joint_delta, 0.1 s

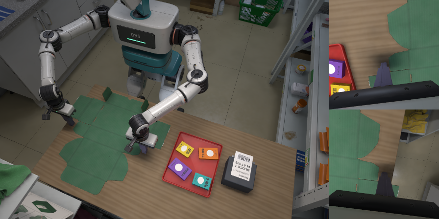R joints 95 26 -100 64 -83 85 -142, 585 -198 13, 0 0 -100, -1 -100 0, 0. L joints 96 28 -103 64 -81 84 -146, 588 218 12, -1 0 -100, -1 -100 0, 0. Torso joints 272. Base. Camera 933 464 1004, -50 -20 -84, -36 93 -1

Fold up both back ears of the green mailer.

R498486501494500499508500 L499487502496500500508500 B500500500
